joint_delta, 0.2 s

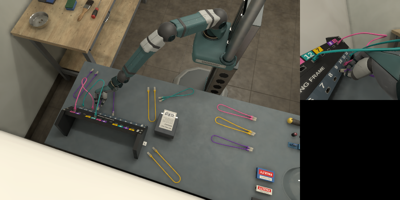R joints -46 69 64 -14 63, 609 613 918, 2 78 -62, 100 1 4, 1, tips 14 37 125, 15 60 126, 6 45 63. Torso joints 670. Base. Camera 117 934 2090, 16 -35 -93, -95 -30 -5

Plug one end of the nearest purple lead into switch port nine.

R500501488525502499t502509498i501491497m500500500
